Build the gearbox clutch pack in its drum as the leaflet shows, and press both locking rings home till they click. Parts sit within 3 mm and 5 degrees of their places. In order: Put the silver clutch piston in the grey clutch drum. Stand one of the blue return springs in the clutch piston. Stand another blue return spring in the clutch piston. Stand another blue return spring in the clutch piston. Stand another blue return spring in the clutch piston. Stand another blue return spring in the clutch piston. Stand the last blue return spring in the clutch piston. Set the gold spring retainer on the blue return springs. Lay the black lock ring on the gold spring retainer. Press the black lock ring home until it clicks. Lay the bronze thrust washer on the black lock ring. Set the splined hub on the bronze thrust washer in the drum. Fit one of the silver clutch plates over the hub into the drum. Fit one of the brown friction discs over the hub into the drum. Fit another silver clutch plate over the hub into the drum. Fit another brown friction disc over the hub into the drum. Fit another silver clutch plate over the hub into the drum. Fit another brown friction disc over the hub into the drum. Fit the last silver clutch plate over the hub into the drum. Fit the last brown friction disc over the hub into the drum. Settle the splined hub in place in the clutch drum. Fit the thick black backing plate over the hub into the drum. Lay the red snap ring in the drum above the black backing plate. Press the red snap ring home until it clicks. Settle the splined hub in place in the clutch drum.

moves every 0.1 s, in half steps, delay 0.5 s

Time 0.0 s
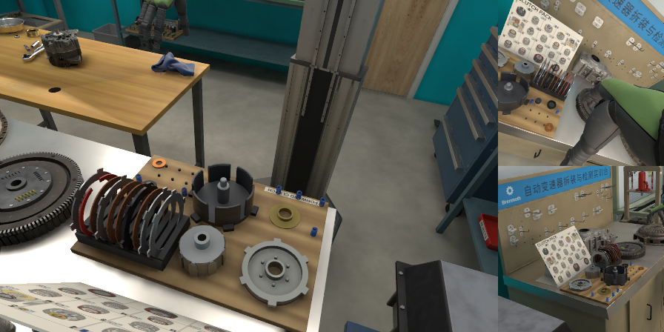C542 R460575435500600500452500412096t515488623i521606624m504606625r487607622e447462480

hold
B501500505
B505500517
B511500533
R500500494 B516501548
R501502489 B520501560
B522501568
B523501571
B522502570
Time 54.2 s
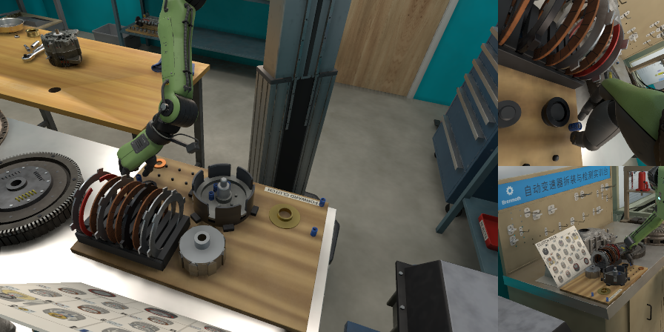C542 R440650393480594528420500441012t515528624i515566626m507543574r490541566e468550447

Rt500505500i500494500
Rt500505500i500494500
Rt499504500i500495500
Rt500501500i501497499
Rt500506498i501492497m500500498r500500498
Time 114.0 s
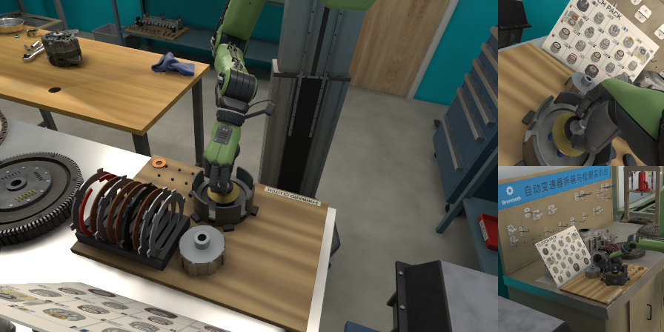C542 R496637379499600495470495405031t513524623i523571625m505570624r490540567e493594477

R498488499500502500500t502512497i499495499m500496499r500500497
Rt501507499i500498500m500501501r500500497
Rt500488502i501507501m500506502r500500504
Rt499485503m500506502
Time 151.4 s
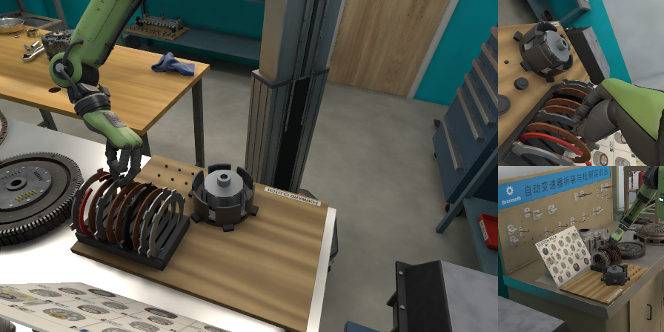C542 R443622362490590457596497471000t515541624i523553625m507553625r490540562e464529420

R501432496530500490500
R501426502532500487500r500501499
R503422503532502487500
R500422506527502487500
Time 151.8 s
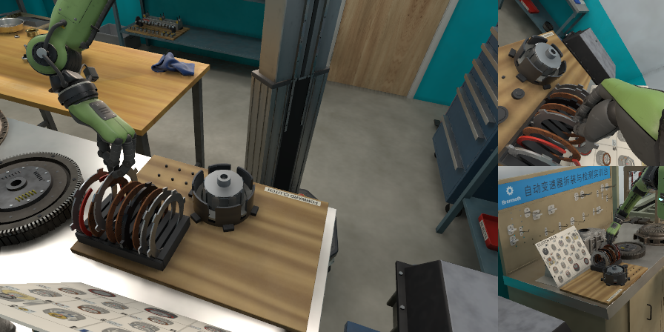C542 R443611360492597477595500469000t515541624i523553625m507553625r490541558e462516411

R498426507518502485500i497483492m498481489r500501499
R504436505511498484500
R513448502504494482500
R531464498490484476500i499480490m499483489
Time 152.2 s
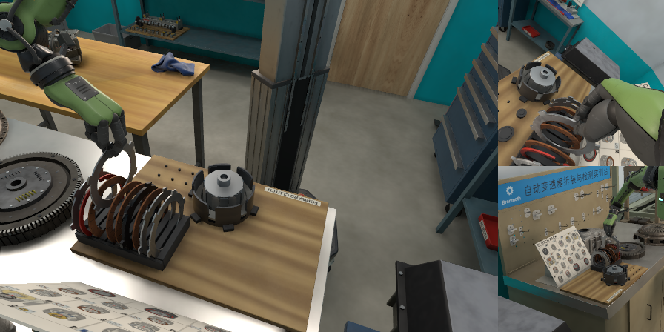C542 R443598361500600497595499469000t515541624i523553625m507553625r490542557e463510405

R549480496475474470500
R562494496468470468500
R566502497465468470500t504536479i496482491
R566508501463468470500
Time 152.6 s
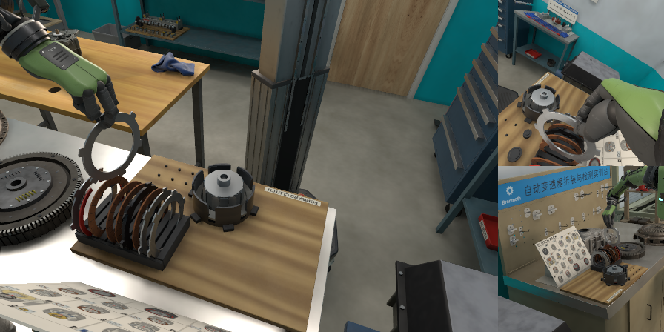C542 R444583362513599510595491469000t515541624i519554625m505551624r490543556e464507400

R565514504459468473500t503536479i495484492
R558524508456470481500i494486493m498481488
R551532513451472487500
R542544518449476494500
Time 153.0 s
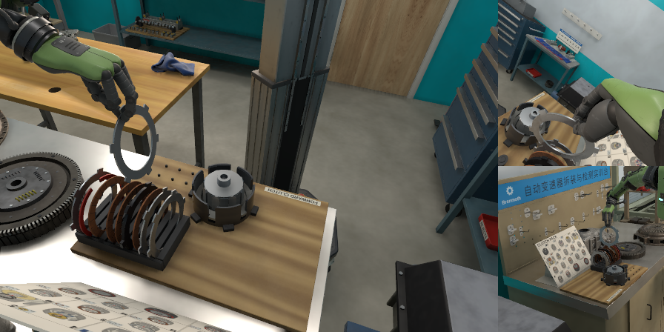C542 R455580361531595496594469490000t515541624i524553625m506552625r490543556e465509401

R534552520448480501500
R528554522446482503500t506536479i492488494m498479486
R527552523445484506500
R525548523444484508500i493486493
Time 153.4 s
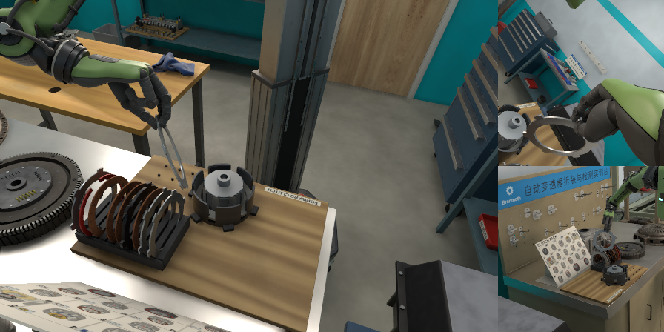C542 R470585361551582475585456528000t514541624i528551624m507554625r490543556e464513404

R523540524444482508500t507535480i496483492m499480487
R520534523446482510500i497481491
R516528522446484510500
R515526520445484512500t505534481i499479490
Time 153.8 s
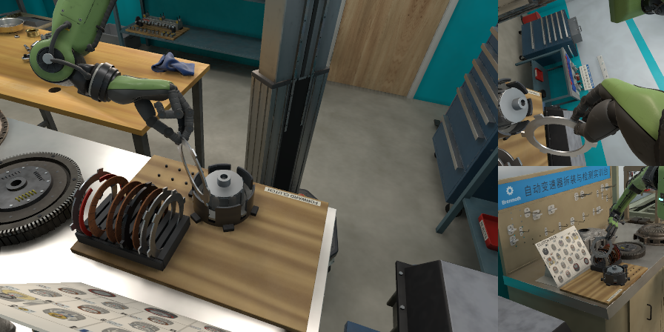C542 R476595364554571455581471551000t514542623i525552625m506554625r490543556e463515408

R515528520446484514500
R515530520447484518500
R514532523448484520500t502534480i495481491
R513532525448484522500
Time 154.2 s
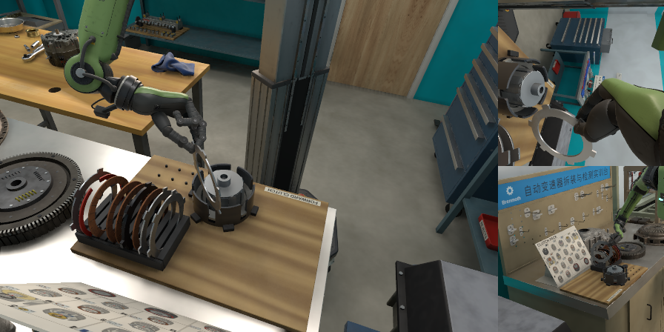C542 R481603368557552437574500567000t515542623i520555625m506552625r490543556e461517414

R511532528449484523500t502535480i494483492
R508530531451484523500
R503530533451484525500
R497532535450486527500t503537479i492487494
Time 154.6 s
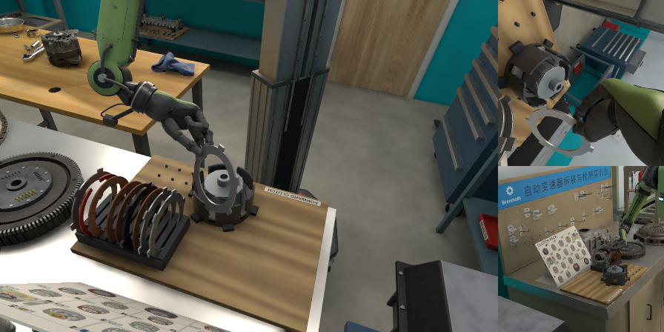C542 R484608372560531427564535568000t517542624i525553625m506552625r490543556e460519420

R492532539450486527500
R486534540451488529500
R482534542451488531500i493484492
R479534543453486530500
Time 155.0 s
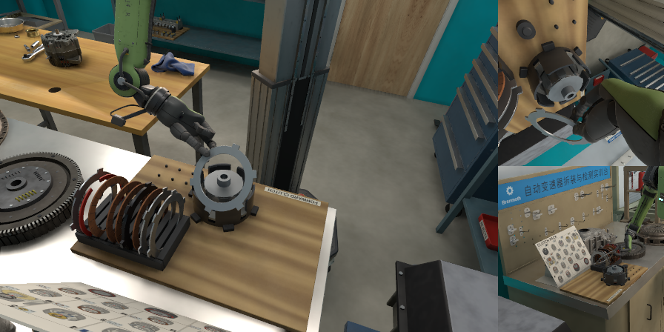C542 R486614378565514425548568555000t516540624i528551624m506553625r490543556e460522428

R474534542455486530500
R478530535462488525500
R485520524470492518500
R492510513482496510500
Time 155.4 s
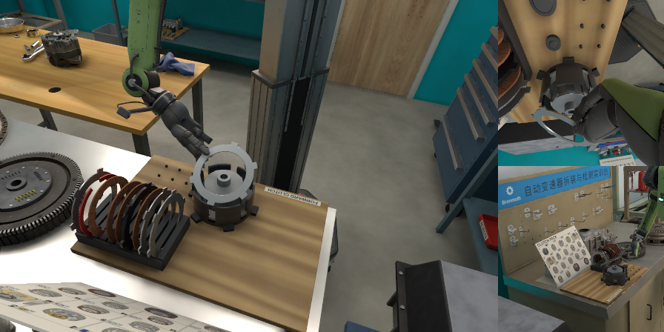C542 R484621386570502429527592530000t516541624i526552625m506552624r490543556e461528438

R497504505
hold
hold
R505510503496508493500
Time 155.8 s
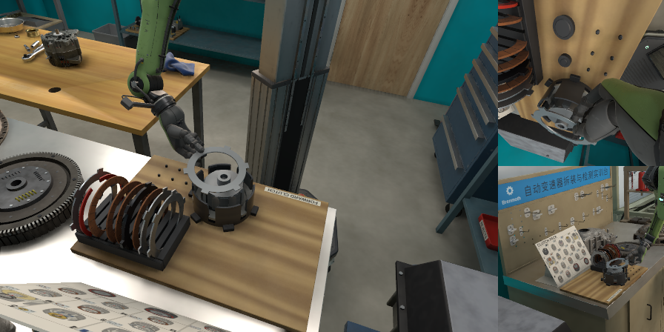C542 R479628395577496437505600500000t516540624i527552625m506552624r490543556e468539447

R510522505492514490500
R514530504495512497500i492483491m499482489
R511530503501508508500
R505530503503504516500
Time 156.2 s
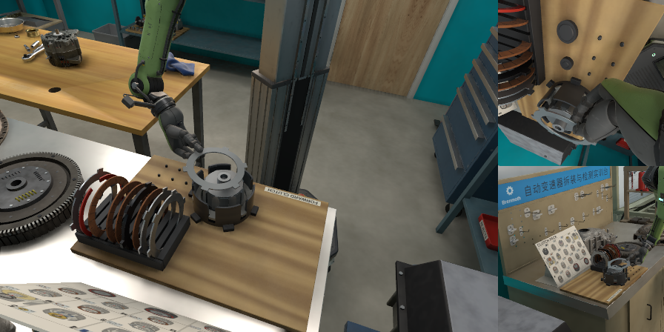C542 R479628396578496437503600497000t516540624i527552625m506552624r490543556e468540447

R502524499504500520500
R500514500503498514500
R500504500502500506500
hold
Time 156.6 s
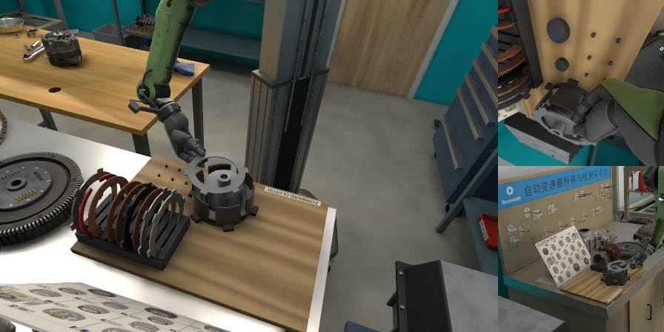C542 R481633396573492432505600494000t516540624i526552625m506552624r490543556e473546449

hold
R500500500t502529486i495486493m499487492
Rt500510496i498495498m500495497
Rt500499500i501501500m499501500
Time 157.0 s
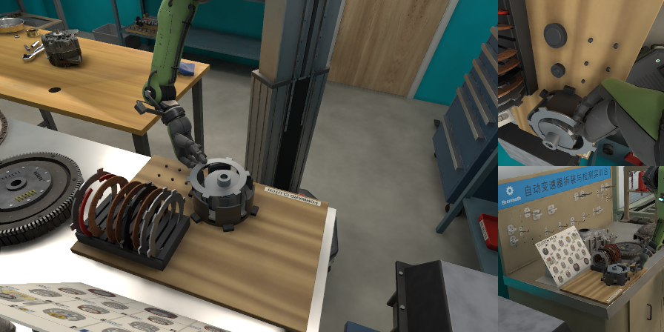C542 R481638397573501432495600496000t515541624i525553625m506552624r490543556e473546450

Rt500498500i501502500m498502500
Rt500497500i501503500m500503500
Rt500496500i500504500m499504500
Rt500494500i500506500m499506500r500498504
